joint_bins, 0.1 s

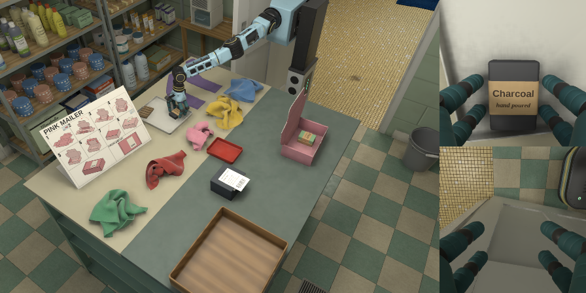R joints 68 147 -99 116 -82 63 53, 80 -586 72, 0 0 -100, -5 100 0, 57, tips 18 -37 131, 19 36 131, -19 37 131, -19 -37 131. L joints 9 86 -31 39 -81 65 -56, 264 793 24, 2 17 -99, 99 -12 0, 60, tips 19 38 131, 19 -38 131, -19 -38 131, -19 38 131. Torso joints 721. Base. Camera -701 1825 1233, 38 -57 -73, -83 -56 1

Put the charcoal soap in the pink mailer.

128 128 128 128 128 128 128 131 128 128 128 128 128 128 128 128 128 128 128 128 128 128 128 128 128 128 128 121 128 124 128 128 132 128 128 132 128 128 124 128 128 128 128 128
